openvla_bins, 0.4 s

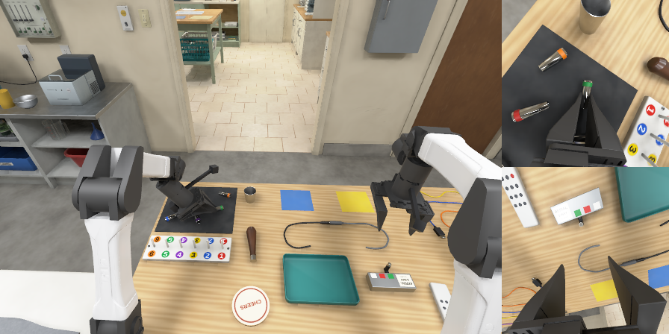R 376 162 664, -1 79 61, -99 -11 12, 75. L -123 138 854, 49 64 59, 32 50 -80, 14. Camera 658, 0 -78 -62

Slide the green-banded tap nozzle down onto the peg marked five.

128 128 128 128 128 128 255 128 129 128 128 128 130 35
